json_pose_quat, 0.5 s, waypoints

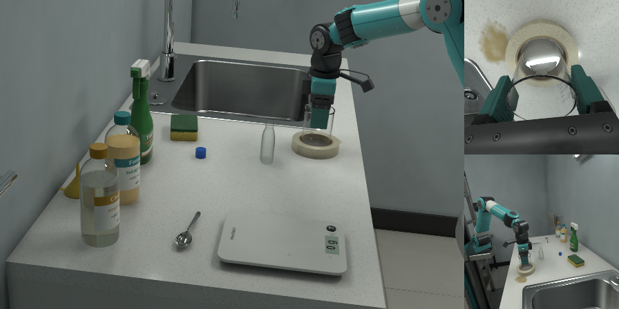R 592 -441 83, 0 0 -100, 0 100 0, 70. Camera 670 1035 647, 7 -90 -42, -99 -11 7
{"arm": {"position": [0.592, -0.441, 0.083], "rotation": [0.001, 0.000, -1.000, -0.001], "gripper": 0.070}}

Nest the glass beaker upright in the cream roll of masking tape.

{"arm": {"position": [0.593, -0.440, 0.075], "rotation": [0.000, 0.000, -1.000, 0.000], "gripper": 0.060}}
